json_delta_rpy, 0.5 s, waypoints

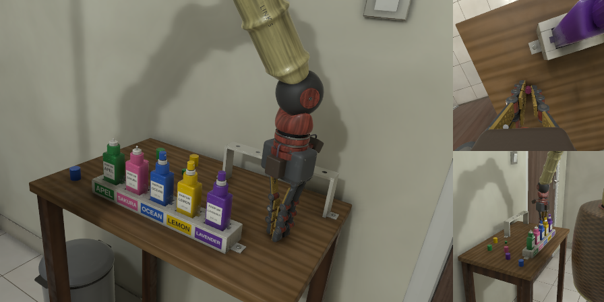R 638 -304 22, 0 0 -100, -2 100 0, 11. Base. Camera 110 -671 433, 65 66 -38, 73 -68 9

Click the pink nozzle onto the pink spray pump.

{"arm": {"position": {"x": -3.8, "y": 6.1, "z": 55.5}, "rotation": {"roll": 0.0, "pitch": 0.0, "yaw": 1.5}, "grip": 0.05}}
